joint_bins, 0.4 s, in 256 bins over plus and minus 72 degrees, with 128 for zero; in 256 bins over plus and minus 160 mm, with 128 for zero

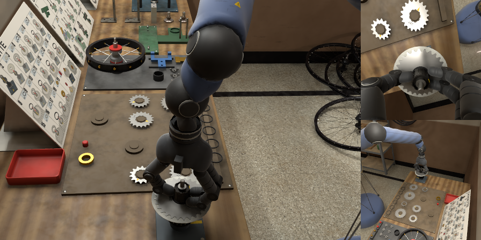R joints -41 135 29 106 -60 26 20, 734 -446 92, -1 1 -100, -49 87 1, 29, tips 0 -27 158, 15 24 160, -15 24 160. Torso joints 587. Base. Camera 1137 -88 728, -58 -53 -62, -70 71 4

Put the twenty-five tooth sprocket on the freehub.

131 129 128 128 126 131 128 87 128 120 134 128 140 136 128 140 136 128 128 128 128
